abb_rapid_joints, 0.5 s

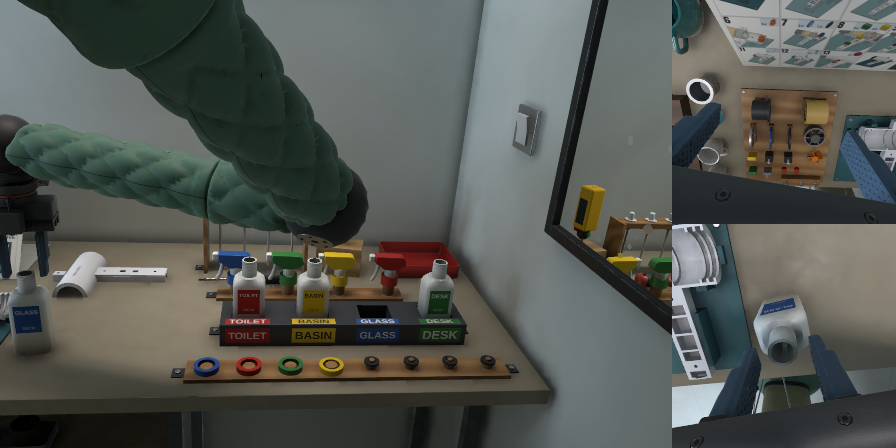R joints 48 23 -81 111 51 -96 66, 549 79 954, 0 -1 -100, 31 -95 1, 45. L joints 35 66 -37 99 71 -94 23, 716 569 1107, 0 0 -100, 0 -100 0, 110. Torso joints 930. Base. Camera -257 -467 1383, 93 5 -35, 8 -99 7
T_ROB_R: MoveAbsJ [48.1,22.7,-80.9,111.5,50.8,-95.7,65.7], vmax, fine, tool0;
T_ROB_R: g_MoveTo 44.8;
T_ROB_L: MoveAbsJ [35.1,65.9,-36.5,99.4,70.7,-93.9,22.9], vmax, fine, tool0;
T_ROB_L: g_MoveTo 110.0;
Set_torso [929.6];
Set_base [0.0,0.0,0.0];

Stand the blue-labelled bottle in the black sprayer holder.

T_ROB_R: MoveAbsJ [47.0,22.7,-81.6,110.0,49.3,-93.8,64.8], vmax, fine, tool0;
